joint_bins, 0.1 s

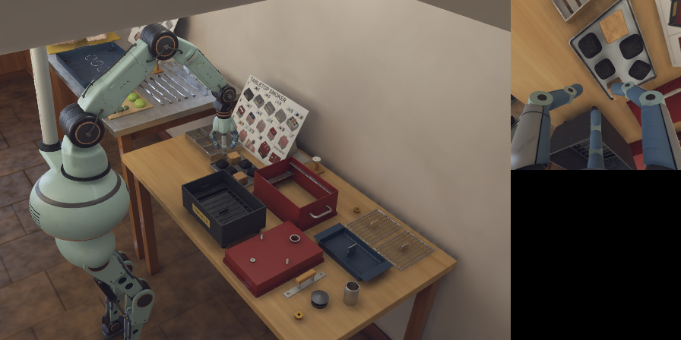R joints 3 42 95 0 38 62, 528 -26 147, -1 -1 -100, 43 -90 0, 49, tips 0 -31 147, 30 17 147, -28 17 147. Torso joints 311. Base. Camera -436 -1523 1301, 49 65 -58, 81 -59 2

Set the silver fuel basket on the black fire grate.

119 135 117 127 132 115 50 128 128 128 125 127 128 130 127 128 128 128 128 128
